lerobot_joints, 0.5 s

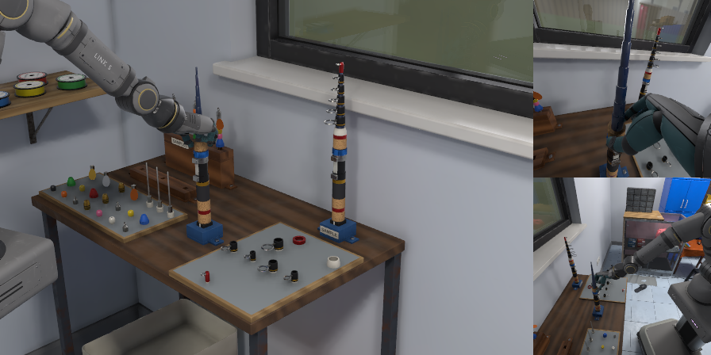R joints 5 27 -13 111 7 -8 54, 590 -136 219, 54 30 -79, 48 -88 0, 16, tips 12 20 104, 12 58 105, 6 37 53. Torso joints 563. Base. Camera -677 -905 748, 83 41 -38, 43 -90 -2
{"j1.pos": 4.6, "j2.pos": 27.1, "j3.pos": -12.7, "j4.pos": 110.6, "j5.pos": 6.5, "j6.pos": -8.1, "j7.pos": 54.1, "grip.pos": 19, "thumb_x.pos": 12.4, "thumb_y.pos": 19.6, "thumb_z.pos": 104.4, "index_x.pos": 12.2, "index_y.pos": 58.4, "index_z.pos": 105.2, "middle_x.pos": 5.7, "middle_y.pos": 37.1, "middle_z.pos": 53.4, "t1.pos": 562.9, "forward.pos": 0.0, "left.pos": 0.0, "turn_left.pos": 0.0}

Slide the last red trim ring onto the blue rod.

{"j1.pos": 4.6, "j2.pos": 27.1, "j3.pos": -12.8, "j4.pos": 110.6, "j5.pos": 6.5, "j6.pos": -8.0, "j7.pos": 54.1, "grip.pos": 28, "thumb_x.pos": 12.4, "thumb_y.pos": 14.6, "thumb_z.pos": 104.4, "index_x.pos": 12.2, "index_y.pos": 63.4, "index_z.pos": 105.2, "middle_x.pos": 5.7, "middle_y.pos": 35.7, "middle_z.pos": 61.0, "t1.pos": 562.9, "forward.pos": -0.1, "left.pos": 0.1, "turn_left.pos": 0.0}
